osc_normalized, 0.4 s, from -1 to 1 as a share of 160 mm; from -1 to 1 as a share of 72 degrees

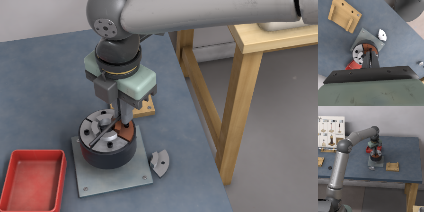R 571 -246 144, 0 0 -100, -62 78 0, 4. Camera 638 256 768, -16 -62 -77, -97 24 1

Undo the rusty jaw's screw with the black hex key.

[0.010, -0.035, 0.001, -0.001, -0.001, -0.682, 0.99]
